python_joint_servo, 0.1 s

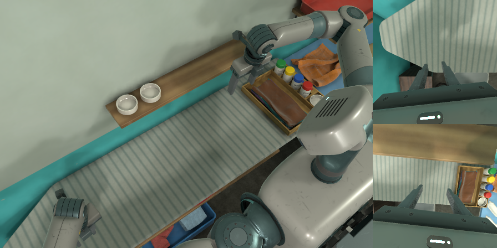R joints 88 48 -78 129 85 -98 85, 510 -218 289, 17 -2 -99, -9 -100 1, 80. L joints 97 86 -115 124 -105 70 -133, 429 491 132, 11 1 -99, 11 -99 0, 45. Torso joints 760. Base. Camera -56 485 1312, 44 -36 -82, -61 -79 2
right.servo_j([1.534, 0.840, -1.365, 2.254, 1.488, -1.717, 1.484])
right.gripper.move(0.080)
left.servo_j([1.686, 1.509, -2.015, 2.165, -1.835, 1.219, -2.327])
left.gripper.move(0.045)
torso.move(0.760)
base.move(0.000, 0.000, 0.000)

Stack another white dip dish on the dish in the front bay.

right.servo_j([1.569, 0.701, -1.362, 2.160, 1.504, -1.734, 1.513])
left.servo_j([1.685, 1.510, -2.016, 2.165, -1.836, 1.217, -2.328])
